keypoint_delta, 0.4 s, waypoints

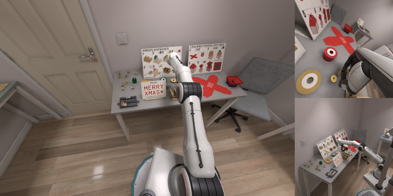R 336 667 729, 0 100 0, 99 0 -13, 0, tips 24 50 155, 26 79 157, 9 62 97, -14 57 86, -30 57 78. Base. Camera 721, 0 77 64, 100 0 0

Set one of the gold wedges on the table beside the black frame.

R414454510497501495506501509t501508496i501492496m500501493r499501495l499502496 B500500500
